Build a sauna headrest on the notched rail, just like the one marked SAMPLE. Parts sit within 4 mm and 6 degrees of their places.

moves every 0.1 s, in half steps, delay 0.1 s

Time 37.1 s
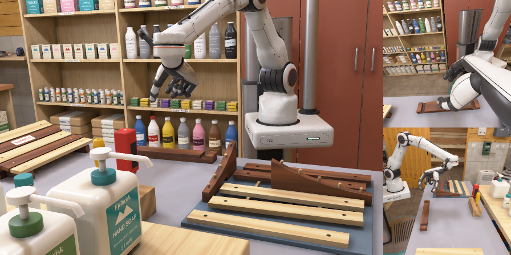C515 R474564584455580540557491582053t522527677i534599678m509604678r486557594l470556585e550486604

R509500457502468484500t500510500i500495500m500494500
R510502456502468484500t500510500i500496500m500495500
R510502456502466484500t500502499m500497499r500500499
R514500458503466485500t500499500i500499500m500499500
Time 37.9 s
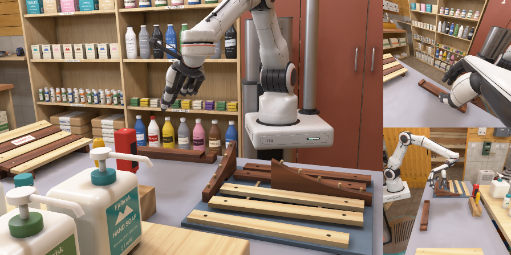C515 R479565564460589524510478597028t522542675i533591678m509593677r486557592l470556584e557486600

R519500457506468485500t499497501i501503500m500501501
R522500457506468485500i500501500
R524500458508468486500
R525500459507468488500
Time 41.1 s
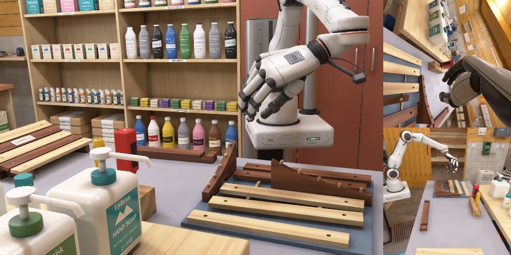C515 R542562503454579541420483442034t521539676i533594678m509594678r486557594l469556585e586483597

R550492482516468502500
R549492484515468503500
R549492484516468505500
R549492484516470505500
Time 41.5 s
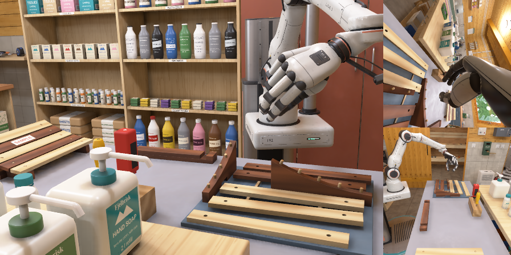C515 R554560497440571537440491420034t521539676i533594678m509594678r486557594l469556585e590483599

R546492484516470505500
R544492488515472503500
R532494494510480503500
R520496497506488502500
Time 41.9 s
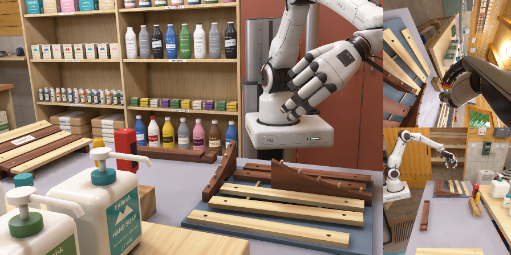C515 R563558494431564532457499410034t521539676i533594678m509594678r486557594l469556585e592483600

hold
R500498500
hold
hold
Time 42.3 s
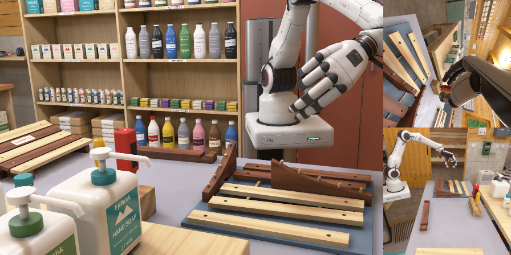C515 R564558493430564531459500409034t521539676i533594678m509594678r486557594l469556585e592483600

hold
hold
R498496503
hold
hold
R498498503
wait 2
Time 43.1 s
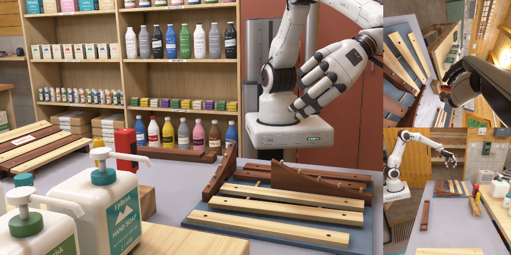C515 R564558494430564531459500409034t521539676i533594678m509594678r486557594l469556585e592483600

R500504503
R500514503e499516502
R499530502e499532502
R498540503e500540500
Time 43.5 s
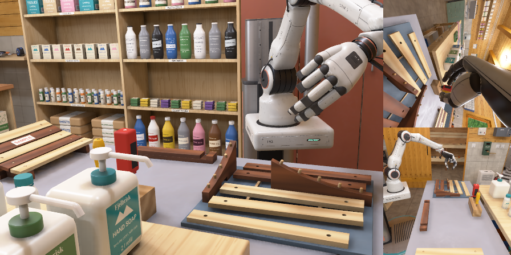C515 R564562494430564531459500409034t521539676i533594678m509594678r486557594l469556585e592486600

R498548503e501540498
R499546502e501540498
R499538502e500538500
R499534502e499538502
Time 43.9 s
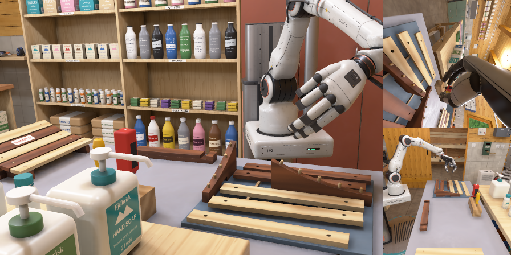C515 R564573494430564531459500409034t521539676i533594678m509594678r486557594l469556585e592495600

R499536502e499540502
R499536502e499540502
R499538502e499540502
R499538502e499540502
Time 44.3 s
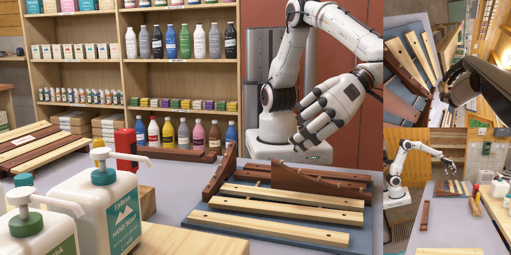C515 R564581494430564531459500409034t521539676i533594678m509594678r486557594l469556585e592504600

R499536502e499540502
R498534503e499540502
R499528502e499538504
R499516502e499526504
